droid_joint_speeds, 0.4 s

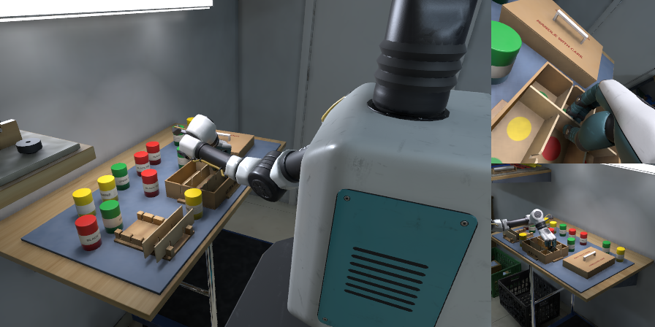R joints 38 27 53 -18 -81 74, 509 -589 55, 0 -6 -100, 4 -100 6, 0, tips 16 39 124, 23 54 125, 7 52 125, -10 43 56, -22 42 51. Torso joints 446. Base. Camera 18 315 603, 34 -82 -46, -92 -39 1

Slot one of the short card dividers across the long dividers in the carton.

[0.00, 0.00, 0.00, 0.00, 0.00, 0.00, 0.92, 0.000, -0.037, 0.008, 0.003, 0.026, 0.004, 0.003, 0.027, 0.006, 0.000, 0.000, 0.000, 0.000, 0.000, 0.000, 0.000, 0.000, 0.000, 0.000]
